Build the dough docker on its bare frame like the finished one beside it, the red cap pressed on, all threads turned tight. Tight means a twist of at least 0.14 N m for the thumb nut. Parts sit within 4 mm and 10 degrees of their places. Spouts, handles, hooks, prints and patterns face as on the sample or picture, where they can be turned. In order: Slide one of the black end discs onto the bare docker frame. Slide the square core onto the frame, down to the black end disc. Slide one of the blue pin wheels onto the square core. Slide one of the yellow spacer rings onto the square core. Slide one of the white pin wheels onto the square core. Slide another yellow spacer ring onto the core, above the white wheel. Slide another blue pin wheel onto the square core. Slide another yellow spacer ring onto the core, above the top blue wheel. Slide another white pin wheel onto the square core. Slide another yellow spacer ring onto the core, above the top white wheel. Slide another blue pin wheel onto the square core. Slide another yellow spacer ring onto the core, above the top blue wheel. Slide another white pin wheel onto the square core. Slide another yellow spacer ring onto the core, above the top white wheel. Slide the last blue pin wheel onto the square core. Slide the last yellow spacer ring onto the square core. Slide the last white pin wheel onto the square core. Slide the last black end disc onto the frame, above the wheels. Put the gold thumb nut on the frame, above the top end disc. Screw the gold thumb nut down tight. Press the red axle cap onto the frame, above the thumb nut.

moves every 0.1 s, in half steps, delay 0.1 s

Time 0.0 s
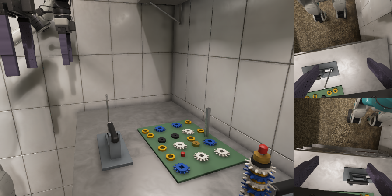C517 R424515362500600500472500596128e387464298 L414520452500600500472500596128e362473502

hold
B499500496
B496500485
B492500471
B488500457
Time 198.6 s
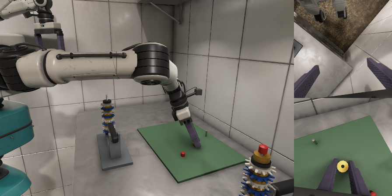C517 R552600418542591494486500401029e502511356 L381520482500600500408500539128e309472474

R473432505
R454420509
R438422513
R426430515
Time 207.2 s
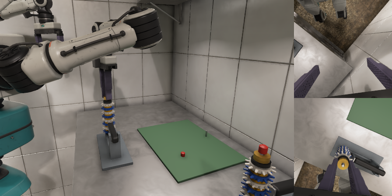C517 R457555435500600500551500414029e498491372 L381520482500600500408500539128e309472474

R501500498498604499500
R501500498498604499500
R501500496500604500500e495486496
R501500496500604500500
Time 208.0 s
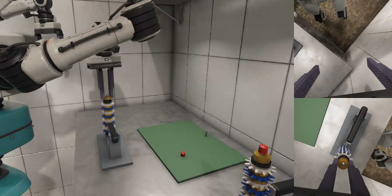C517 R457555436500600500412500452027e496486371 L381520482500600500408500539128e309472474

R500500494497604501500
R501502496497604501500e494486498
R501502496499604502500
R500502496499604502500e493484495
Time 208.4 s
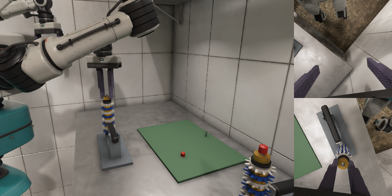C517 R457555436500600500404500529027e495483371 L381520482500600500408500539128e309472474

R500502496499604502500
R499500497500604500500e500500500
R499500497500604500500
R501500498499604502500
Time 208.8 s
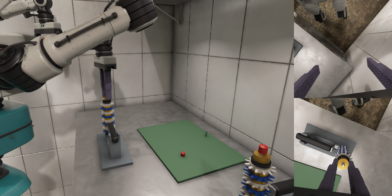C517 R457555435500600501454500589027e494481370 L381520482500600500408500539128e309472474

R501500498499604502500e500502500
R501500498500604500500
R500500500500602500500
R500500500500568500500
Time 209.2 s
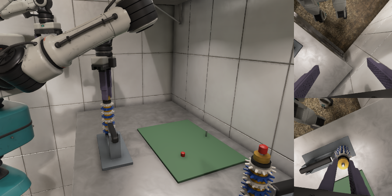C517 R457556435500600500532500595027e494481370 L381520482500600500408500539128e309472474

R500500500500526500500
hold
hold
R500500500500500500513
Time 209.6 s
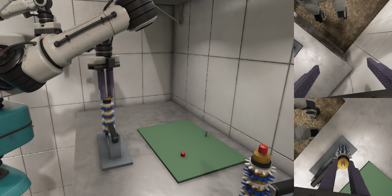C517 R457556435500600500559500581027e494480370 L381520482500600500408500539128e309472474

hold
hold
hold
R500500500500482500500
R500500500500440500500
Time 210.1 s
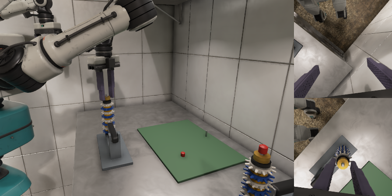C517 R457556435500600500559500581040e494480370 L381520482500600500408500539128e309472474

R500500500500404500500
R500500500500392500500e506514502
R500500500500390500500
R500500500500390500500
